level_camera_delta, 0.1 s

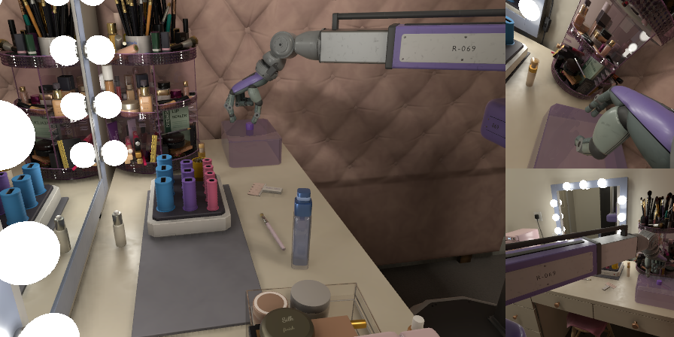R -26 323 1111, 0 100 -2, -97 0 25, 46, tips 15 17 122, 23 78 123, 6 78 123, -8 31 78, -18 32 70. Camera 447, 0 40 92, 100 0 0

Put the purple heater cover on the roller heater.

R514505536502512500501t500500500i500501500m500499500r500500500l500500501
